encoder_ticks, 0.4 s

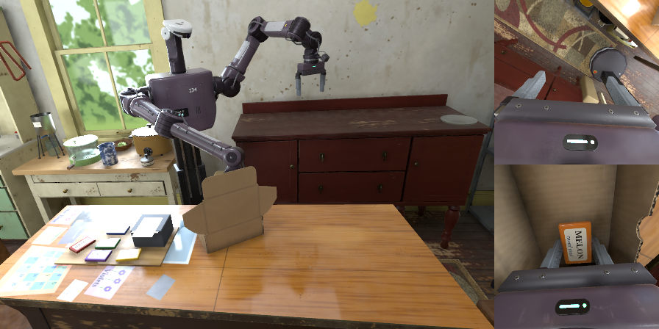R joints 81 -16 -123 34 -66 19 55, 565 31 27, 0 0 -100, -100 -3 0, 51. L joints 3 143 -9 92 -83 53 90, 367 490 453, 0 0 -100, 0 -100 0, 110. Torso joints 865. Base. Camera 1502 -285 743, -84 33 -42, 40 92 -7
2975,1866,654,2436,1302,2263,2673,51,2079,3678,1949,3095,1102,2656,3070,110,865,0,0,2048

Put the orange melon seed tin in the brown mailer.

2958,1856,641,2410,1312,2269,2667,62,2078,3678,1949,3093,1103,2656,3069,110,865,0,0,2048
